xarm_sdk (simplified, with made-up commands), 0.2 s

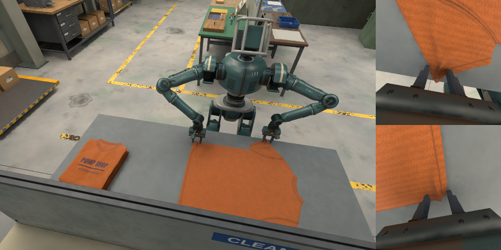R 315 -232 822, -1 1 -100, -1 -100 -1, 42. L 210 258 823, -1 -1 -100, -2 -100 1, 42. Base. Camera 1263 -160 1906, -71 -10 -70, -17 98 3
right.set_servo_cartesian([314.6, -232.5, 821.8, -179.6, 0.5, -0.3])
right.set_gripper_position(322)
left.set_servo_cartesian([210.0, 258.1, 822.9, 179.6, 0.4, -1.1])
left.set_gripper_position(325)
base.move(0.0, 0.0, 0.0)

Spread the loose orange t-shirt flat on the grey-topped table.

right.set_servo_cartesian([314.6, -232.5, 835.8, -179.6, 0.5, -0.3])
left.set_servo_cartesian([212.0, 258.1, 835.9, 179.7, 0.4, -1.1])
base.move(-0.2, 0.1, 0.0)
